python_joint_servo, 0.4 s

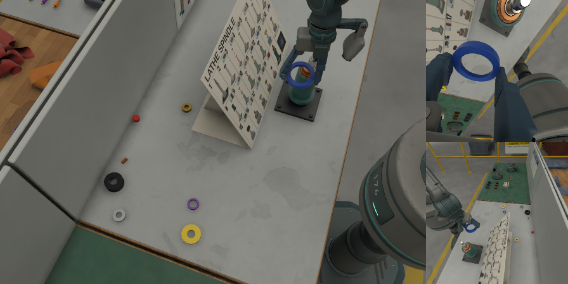R joints 49 31 118 6 43 -134, 321 -302 272, -9 21 -97, -98 15 12, 76. Torso joints 344. Base. Camera 591 341 1116, 0 -46 -89, -100 -2 1
arm.servo_j([0.848, 0.545, 2.061, 0.108, 0.756, -2.347])
arm.gripper.move(0.076)
torso.move(0.344)
base.move(0.000, 0.000, 0.000)

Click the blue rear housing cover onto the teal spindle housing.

arm.servo_j([0.988, 0.500, 2.056, 0.305, 0.781, -2.187])
arm.gripper.move(0.069)
